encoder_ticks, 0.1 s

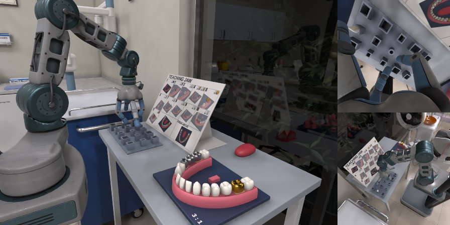R joints -78 56 10 116 1 54 118, 407 280 87, 0 -1 -100, -13 -99 1, 160, tips 0 -126 136, 22 0 158, 0 125 137, -22 0 158. Torso joints 590. Base. Camera 142 -542 383, 46 83 -30, 87 -49 0
1166,2690,2164,3365,2054,2667,3391,160,0,-126,136,22,0,158,0,125,137,-22,0,158,590,0,0,2048

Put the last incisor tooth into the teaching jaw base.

1150,2622,2221,3290,2048,2680,3460,160,0,-126,136,22,0,158,0,125,136,-22,0,158,590,0,0,2048
